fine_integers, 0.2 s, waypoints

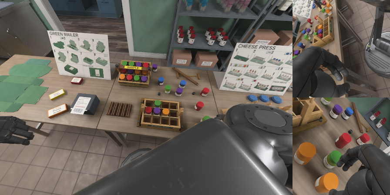R 44 -446 909, 3 -1 -100, 96 -27 4, 46, tips 15 16 125, 23 78 126, 6 77 126, -10 40 66, -21 39 60. L 331 320 1048, 0 0 -100, 33 94 0, 10, tips 15 -34 125, 24 -60 125, 6 -59 125, -10 -40 66, -21 -39 59. Base. Head -27 56. Camera 50 -31 1459, 50 -25 -83, -45 -89 0
4395,-44631,90934,24820,18773,313,4644,1514,1603,12459,2345,7765,12567,592,7729,12569,-970,3983,6638,-2133,3889,5993,33129,32027,104805,5309,30922,-36,1041,1496,-3384,12455,2402,-5954,12501,609,-5897,12530,-991,-4036,6589,-2146,-3922,5942,0,0,0,-4717,9771

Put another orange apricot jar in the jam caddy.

4223,-44681,90902,24856,18777,305,4618,1519,1536,12459,2438,7835,12563,589,7735,12565,-974,3975,6640,-2112,3891,5998,33171,31976,104802,5312,30969,-65,1022,1505,-3468,12455,2405,-5959,12500,706,-5881,12536,-997,-4028,6493,-2125,-3920,5926,47,-39,-1,-4640,9653
